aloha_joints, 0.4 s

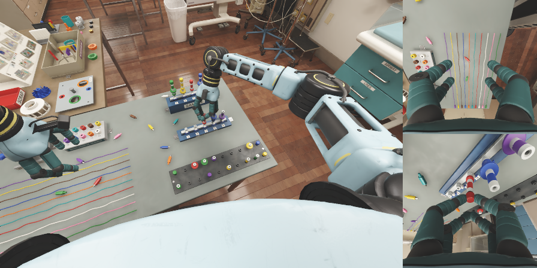R joints 73 25 -81 70 -80 91 -12, 481 -81 113, -36 25 -90, -58 -82 0, 8, tips 19 -11 129, 19 13 130, -19 5 130, -19 -4 130. L joints 81 91 -67 139 -79 99 -121, 314 304 253, 0 -1 -100, -98 -19 0, 61, tips 18 38 131, 19 -39 131, -19 -38 131, -19 38 131. Torso joints 776. Base. Head -10 60. Camera 119 -10 609, 49 -9 -87, -17 -99 0
[1.410, 1.592, -1.168, 2.426, -1.384, 1.721, -2.105, 0.54, 0.018, 0.038, 0.131, 0.019, -0.039, 0.131, -0.019, -0.038, 0.131, -0.019, 0.038, 0.131, 1.270, 0.443, -1.416, 1.219, -1.390, 1.584, -0.205, 0.07, 0.019, -0.011, 0.129, 0.019, 0.013, 0.130, -0.019, 0.005, 0.130, -0.019, -0.004, 0.130, 0.776, 0.000, 0.000, 0.000, -0.173, 1.050]

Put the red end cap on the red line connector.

[1.408, 1.584, -1.169, 2.419, -1.386, 1.722, -2.105, 0.54, 0.018, 0.038, 0.131, 0.019, -0.038, 0.131, -0.019, -0.039, 0.131, -0.019, 0.038, 0.131, 1.245, 0.426, -1.428, 1.182, -1.404, 1.559, -0.232, 0.00, 0.019, 0.013, 0.115, 0.019, -0.025, 0.104, -0.019, -0.030, 0.100, -0.019, 0.033, 0.099, 0.776, 0.000, 0.000, 0.000, -0.173, 1.050]
